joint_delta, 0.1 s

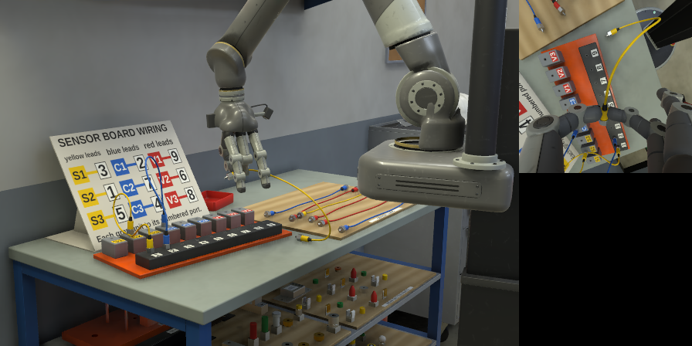R joints -6 21 -10 120 -12 49 -154, 501 -36 184, -5 -5 -100, -73 68 0, 6, tips 0 -17 158, 30 95 176, 0 12 159, -30 94 176. Torso joints 866. Base. Camera -159 1385 506, 38 -90 -20, -92 -39 1

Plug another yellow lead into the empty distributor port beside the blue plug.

R471577511471425468460494t500509495i500500500m500486492r500500500
